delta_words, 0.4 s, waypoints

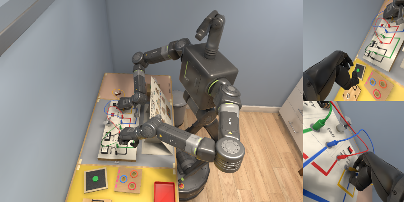R -157 1076 996, -8 89 45, -100 -7 -4, 1, tips 17 35 106, 18 57 107, 6 45 64, -10 42 57, -22 41 52. L -84 868 571, -15 98 -14, 86 6 -50, 9, tips 18 -30 106, 18 -64 108, 6 -44 74, -10 -40 66, -21 -39 59. Base. Camera 1118, 2 70 71, 100 -4 0

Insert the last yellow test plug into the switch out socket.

R near 8 close 1t501505498i501494497m500500499r500501500l500500500 L right 0 open 1t500500500i500500500m500500501r500500500l500500500 B500500500
